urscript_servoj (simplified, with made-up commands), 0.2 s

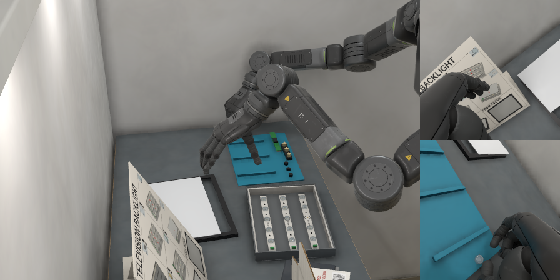R joints 22 51 -11 56 83 -62 -60, 459 -533 829, -3 -1 -100, 86 51 -3, 10, tips 18 29 106, 18 65 108, 6 43 74, -10 40 66, -21 39 60. L joints 58 15 -47 94 26 -97 47, 554 64 1053, 0 0 -100, -100 0 0, 96, tips 15 12 123, 21 -106 124, 4 -106 125, -13 -107 122, -28 -104 102. Torso joints 383. Base. Camera 685 1439 1827, -5 -89 -46, -99 9 -5
right: servoj([0.3864, 0.8977, -0.1852, 0.9762, 1.4399, -1.0857, -1.0513])
right: rq_move(227)
right: set_thumb([0.018, 0.029, 0.106])
right: set_index([0.018, 0.065, 0.108])
right: set_middle([0.006, 0.043, 0.074])
right: set_ring([-0.010, 0.040, 0.066])
right: set_little([-0.021, 0.039, 0.060])
left: servoj([1.0108, 0.2662, -0.8235, 1.6367, 0.4463, -1.6924, 0.8169])
left: rq_move(0)
left: set_thumb([0.015, 0.012, 0.123])
left: set_index([0.021, -0.106, 0.124])
left: set_middle([0.004, -0.106, 0.125])
left: set_ring([-0.013, -0.107, 0.122])
left: set_little([-0.028, -0.104, 0.102])
set_torso([0.383])
set_base([0.000, 0.000, 0.0000])

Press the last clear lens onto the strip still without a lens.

right: servoj([0.3876, 0.8965, -0.1872, 0.9747, 1.4376, -1.0845, -1.0522])
right: rq_move(226)
right: set_ring([-0.010, 0.040, 0.065])
left: servoj([1.0112, 0.2654, -0.8239, 1.6355, 0.4461, -1.6922, 0.8168])
set_base([0.000, 0.000, -0.0002])
